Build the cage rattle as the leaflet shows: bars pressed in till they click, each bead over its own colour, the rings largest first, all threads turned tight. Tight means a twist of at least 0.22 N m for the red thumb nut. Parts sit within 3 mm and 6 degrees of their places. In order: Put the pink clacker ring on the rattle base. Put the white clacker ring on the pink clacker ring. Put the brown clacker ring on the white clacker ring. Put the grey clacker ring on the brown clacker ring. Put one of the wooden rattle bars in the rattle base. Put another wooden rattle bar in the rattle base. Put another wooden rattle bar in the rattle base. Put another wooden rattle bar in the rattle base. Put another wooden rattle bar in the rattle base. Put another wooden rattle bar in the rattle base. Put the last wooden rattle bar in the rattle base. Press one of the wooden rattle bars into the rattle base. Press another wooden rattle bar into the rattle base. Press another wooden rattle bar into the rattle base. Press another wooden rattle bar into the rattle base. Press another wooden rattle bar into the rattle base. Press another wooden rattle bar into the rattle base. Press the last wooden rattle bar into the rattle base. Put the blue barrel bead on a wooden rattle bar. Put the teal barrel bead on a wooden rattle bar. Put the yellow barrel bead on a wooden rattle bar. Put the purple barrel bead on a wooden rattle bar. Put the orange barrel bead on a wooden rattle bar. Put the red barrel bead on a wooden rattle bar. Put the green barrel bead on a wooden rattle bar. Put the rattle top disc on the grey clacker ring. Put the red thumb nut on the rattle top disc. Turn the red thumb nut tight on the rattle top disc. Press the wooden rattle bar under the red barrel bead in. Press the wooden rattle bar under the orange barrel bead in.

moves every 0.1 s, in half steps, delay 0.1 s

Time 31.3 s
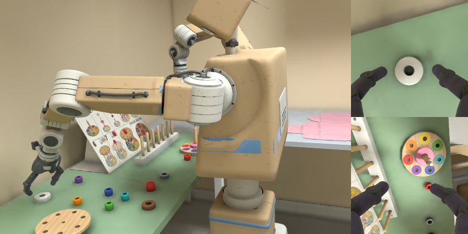C514 R503572588500600500579500439060t500462646i500538646e554488604 L381611490458585532561500579065t500541646i500459646e441526428

hold
R501498496 L501498496
R500498494 L500498494
hold
hold
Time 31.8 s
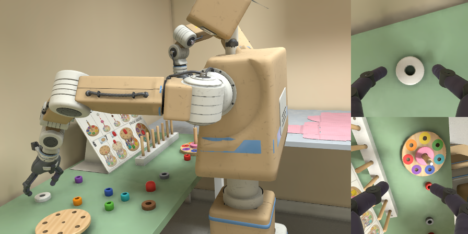C514 R503572587500600500579500439060t500462646i500538646e553488603 L381611490458585532561500579065t500541646i500459646e441526427

hold
L501512501
L500526503
L500532503
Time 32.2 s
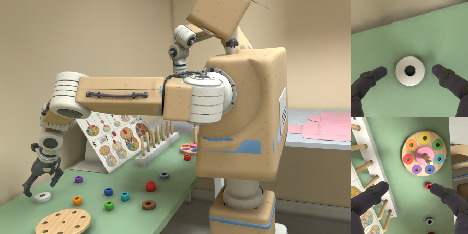C514 R503572587500600500579500439060t500462646i500538646e553488603 L381614490458585532561500579065t500541646i500459646e441528428

L503530500
L501518499
hold
hold
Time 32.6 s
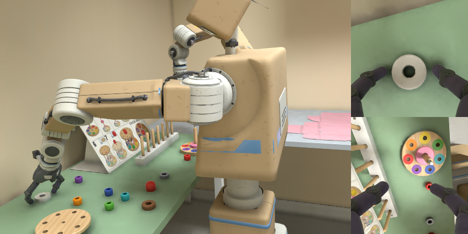C514 R503572587500600500579500439060t500462646i500538646e553488603 L381619491458585532561500579065t500541646i500459646e441531430

Li500500501
Lt500494500i500506500
Lt500488500i500512500
Lt500488500i500512500
Lt500498500i500504500
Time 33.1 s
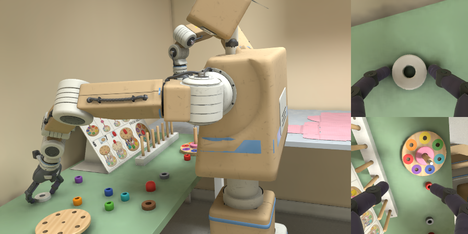C514 R503572587500600500579500439060t500462646i500538646e553488603 L381619491458585532561500579047t500531646i500468646e441531430

Lt500495499i500509498
Lt500491498i500515497
L506492500t500489497i500516496
L517462506t500488497i500516496
L532432513500502500500
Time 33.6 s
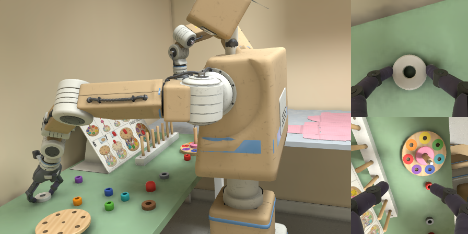C514 R502572587500600500579500439060t500462646i500538646e553488603 L381618491458585532561500579044t500531645i500470646e441529429

L559426529500516500500i500516496
L586436542500530500500
L600444551500536500500
L605452554499534499500
